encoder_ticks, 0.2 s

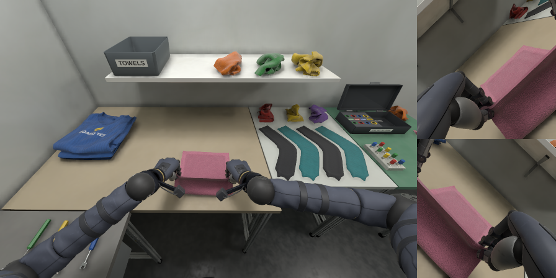R joints 54 44 -85 123 6 -67 75, 499 -84 97, 27 7 -96, 92 26 28, 0, tips 16 36 125, 22 50 126, 3 45 125, -13 47 122, -28 49 110. L joints 19 38 -41 122 11 -64 39, 509 126 95, 27 -8 -96, -92 27 -28, 0, tips 13 -41 124, 22 -51 126, 2 -48 125, -12 -47 122, -28 -49 109. Torso joints 727. Base. Head 0 43. Camera 133 0 644, 73 0 -68, 0 -100 0
2661,2546,1084,3443,2121,1287,2906,0,16,36,125,22,50,126,3,45,125,-13,47,122,-28,49,110,2268,2476,1580,3437,2169,1323,2497,0,13,-41,124,22,-51,126,2,-48,125,-12,-47,122,-28,-49,109,727,0,0,2048,2047,2536

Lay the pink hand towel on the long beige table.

2729,2509,1073,3334,2298,1327,2825,0,20,72,106,19,29,116,6,37,120,-13,47,122,-28,50,109,2361,2441,1557,3328,2287,1274,2433,0,20,-75,106,19,-29,116,5,-39,120,-12,-47,122,-27,-49,109,727,0,0,2048,2049,2537
